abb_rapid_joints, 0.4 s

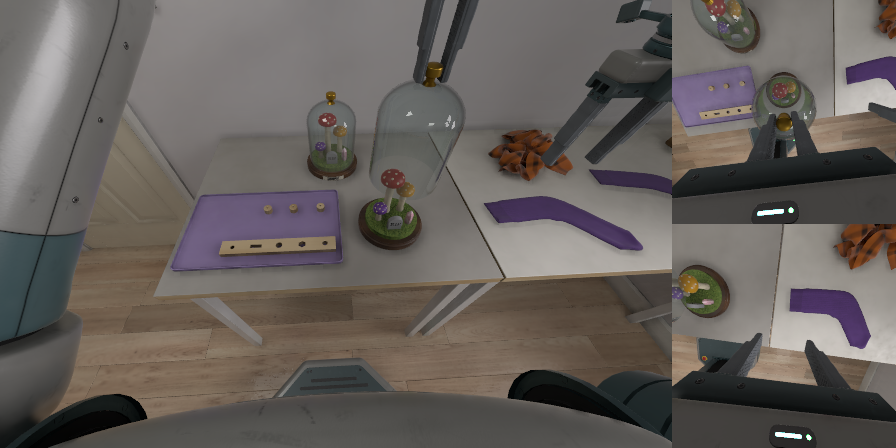R joints 114 73 -90 108 105 -110 37, 484 -477 258, 0 1 -100, 1 -100 -1, 80. L joints 123 -10 -87 61 -59 102 -105, 533 -176 390, 0 0 -100, 1 -100 0, 27. Torso joints 578. Base. Head -3 52. Camera 129 -7 536, 61 -3 -79, -5 -100 0
T_ROB_R: MoveAbsJ [114.4,73.2,-89.9,108.0,104.6,-109.7,36.9], vmax, fine, tool0;
T_ROB_R: g_MoveTo 79.9;
T_ROB_L: MoveAbsJ [123.2,-9.6,-87.4,61.2,-59.2,102.0,-104.7], vmax, fine, tool0;
T_ROB_L: g_MoveTo 26.9;
Set_torso [578.5];
Set_base [0.0,0.0,0.0];
Set_head [-2.7,52.1];

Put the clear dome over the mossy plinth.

T_ROB_R: MoveAbsJ [114.4,73.2,-89.8,108.0,104.6,-109.7,36.9], vmax, fine, tool0;
T_ROB_L: MoveAbsJ [118.1,-7.4,-90.7,71.3,-62.1,94.4,-100.0], vmax, fine, tool0;
T_ROB_L: g_MoveTo 0.2;
